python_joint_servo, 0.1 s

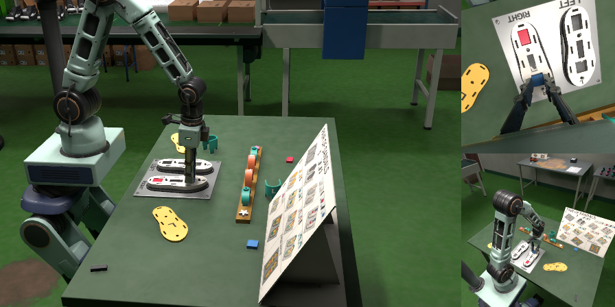R joints 8 18 5 131 6 38 -8, 354 8 877, -10 10 -99, 0 100 10, 27. Torso joints 328. Base. Camera 677 -1363 1616, -13 89 -43, 99 13 -3
arm.servo_j([0.136, 0.308, 0.088, 2.288, 0.108, 0.655, -0.140])
arm.gripper.move(0.027)
torso.move(0.328)
base.move(0.000, 0.000, 0.000)

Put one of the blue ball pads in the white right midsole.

arm.servo_j([0.085, 0.285, 0.072, 2.331, 0.060, 0.584, -0.068])
arm.gripper.move(0.016)
